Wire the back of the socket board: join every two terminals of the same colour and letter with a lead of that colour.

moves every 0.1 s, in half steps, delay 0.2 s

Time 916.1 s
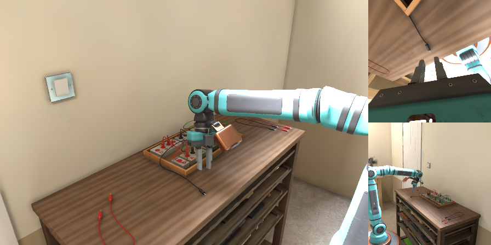C525 R514642448513593466588505547024

R501534487494488487500
hold
hold
R502500499
hold
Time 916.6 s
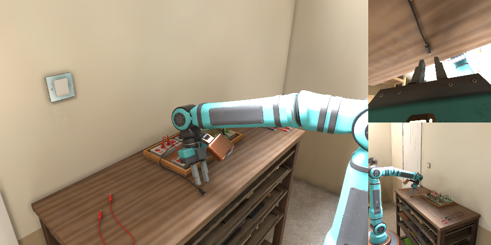C525 R513648446523591465584500554024

hold
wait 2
R502512499
R502526499500502500500
R502542499
R502546499
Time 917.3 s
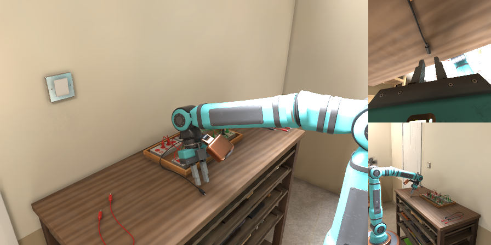C525 R513651446523591464585500553024

R502540499
R502528499
R502514499
hold
hold
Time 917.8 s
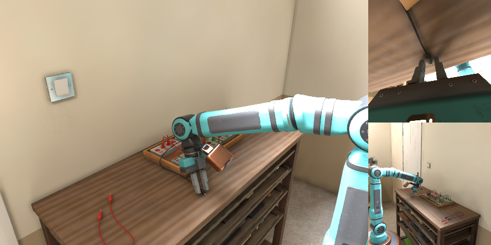C525 R513658446523591464585500553024

hold
R502498499500502500476
hold
hold
hold
R502496499
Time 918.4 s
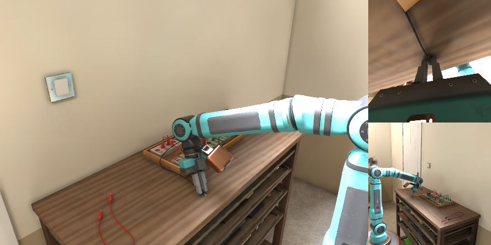C525 R513658446522591464585500552010

R496484495502498504500
R484472489502494506500
R451464469503486507500
R418468451502476506500
R391478434502470504500
R380488424501466502500
